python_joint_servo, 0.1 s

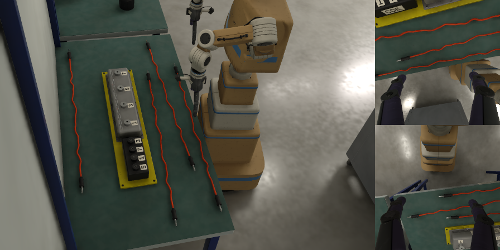R joints 123 -9 -88 94 -84 31 105, 285 1 209, 0 0 -100, 0 100 0, 126, tips 0 -74 146, 0 74 147. L joints -10 141 2 113 -53 40 -137, 312 459 214, 0 0 -100, 0 -100 0, 126, tips 0 75 146, 0 -74 147. Torso joints 506. Base. Camera 531 1672 1501, -11 -64 -76, -99 6 9
right.servo_j([2.146, -0.154, -1.542, 1.643, -1.462, 0.543, 1.835])
right.gripper.move(0.126)
right.move_thumb(0.000, -0.074, 0.146)
right.move_index(0.000, 0.074, 0.147)
left.servo_j([-0.176, 2.465, 0.031, 1.971, -0.933, 0.690, -2.397])
left.gripper.move(0.126)
left.move_thumb(0.000, 0.075, 0.146)
left.move_index(0.000, -0.074, 0.147)
torso.move(0.506)
base.move(0.000, 0.000, 0.000)

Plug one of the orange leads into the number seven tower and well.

right.servo_j([2.147, -0.155, -1.541, 1.644, -1.462, 0.543, 1.837])
left.servo_j([-0.173, 2.464, 0.029, 1.972, -0.934, 0.690, -2.398])
base.move(0.033, 0.037, 0.026)
